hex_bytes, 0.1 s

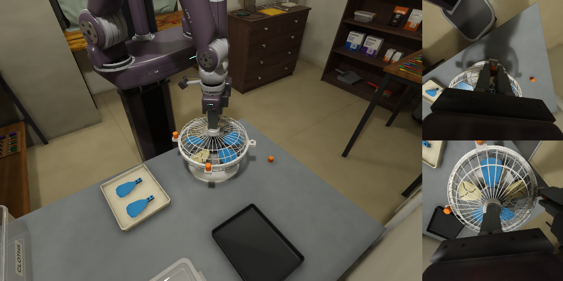R -2 443 558, 0 100 0, 12 0 99, 0. L 14 475 686, 0 100 1, 99 0 -12, 17. Base. Camera 632, -1 68 74, 100 2 0

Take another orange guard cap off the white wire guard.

800800800800800800FFF800800800800800800FFF800800800
